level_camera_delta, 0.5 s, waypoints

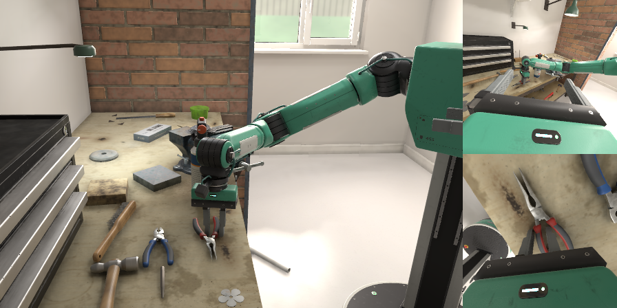R -33 544 860, 0 100 -8, -99 1 11, 26. L 388 184 666, -78 7 62, 62 3 78, 110. Camera 557, 1 36 93, 100 -2 0

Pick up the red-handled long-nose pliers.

R500499500500500500474 L500500500500500500500
